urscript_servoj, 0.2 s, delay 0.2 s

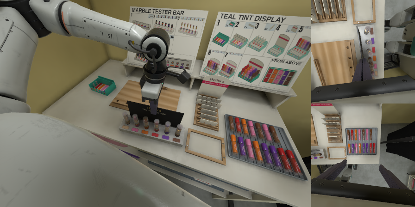R joints 124 58 -99 100 -68 107 -136, 420 -310 1131, 0 0 -100, 0 -100 0, 128. L joints 115 43 -112 120 -75 79 -5, 374 170 973, -2 3 -100, -97 -23 1, 2. Torso joints 370. Base. Head 28 49. Camera 138 37 1336, 57 31 -76, 47 -88 0
servoj([2.1707, 1.0109, -1.7206, 1.7400, -1.1903, 1.8691, -2.3775]) # right
rq_move(0) # right
servoj([2.0115, 0.7432, -1.9482, 2.0902, -1.3107, 1.3872, -0.0857]) # left
rq_move(251) # left
set_torso([0.370])
set_base([0.000, 0.000, 0.0000])
set_head([0.4893, 0.8620])

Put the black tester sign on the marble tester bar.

servoj([2.1704, 1.0097, -1.7207, 1.7389, -1.1904, 1.8690, -2.3776]) # right
servoj([2.0022, 0.7855, -1.9537, 2.1097, -1.3350, 1.3617, -0.0942]) # left
rq_move(255) # left
